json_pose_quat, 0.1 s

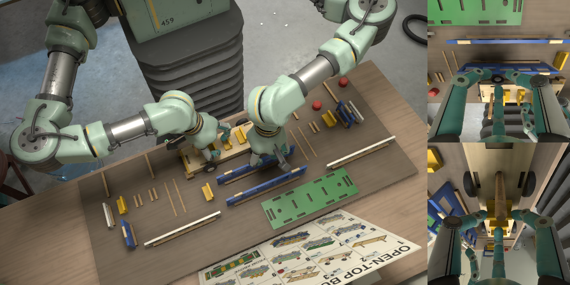R 377 -33 89, 0 36 -93, -86 47 19, 37, tips 0 -31 147, 28 17 146, -15 9 143. L 479 61 118, 0 0 -100, 49 -87 0, 30, tips 0 23 147, 20 -12 147, -20 -12 147. Base. Camera 781 -131 914, -44 9 -89, 38 92 -9
{"right": {"position": [0.377, -0.033, 0.089], "rotation": [0.089, -0.488, 0.853, 0.160], "gripper": 0.037, "thumb": [0.000, -0.031, 0.147], "index": [0.028, 0.017, 0.146], "middle": [-0.015, 0.009, 0.143]}, "left": {"position": [0.479, 0.061, 0.118], "rotation": [0.000, 0.967, 0.254, 0.002], "gripper": 0.030, "thumb": [0.000, 0.023, 0.147], "index": [0.020, -0.012, 0.147], "middle": [-0.020, -0.012, 0.147]}, "base": [0.000, 0.000, 0.000]}

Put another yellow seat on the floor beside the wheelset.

{"right": {"position": [0.377, -0.032, 0.085], "rotation": [0.080, -0.490, 0.856, 0.145], "gripper": 0.024, "thumb": [0.000, -0.023, 0.145], "index": [0.021, 0.007, 0.143], "middle": [-0.018, 0.011, 0.144]}, "left": {"gripper": 0.025, "thumb": [0.000, 0.021, 0.147], "index": [0.018, -0.010, 0.147], "middle": [-0.018, -0.011, 0.147]}}
